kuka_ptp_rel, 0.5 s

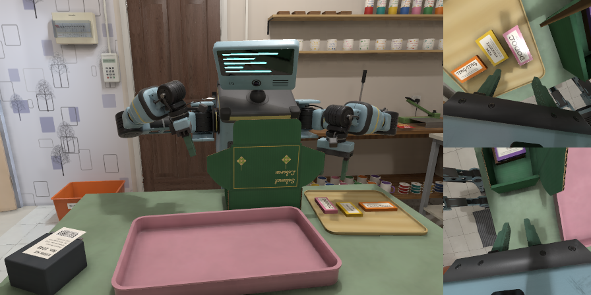R joints 127 64 -66 112 113 -102 -36, 445 -287 204, 0 28 -96, 100 0 0, 30. L joints 126 46 -80 112 97 -100 21, 480 203 113, 0 -2 -100, -71 -70 1, 66. Torso joints 309. Base. Camera 1382 -257 472, -96 7 -27, 8 100 -1

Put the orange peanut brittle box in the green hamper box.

L: PTP_REL {A1 -1.20, A2 7.02, A3 -0.68, A4 -5.97, A5 -2.44, A6 0.38, A7 -34.20}
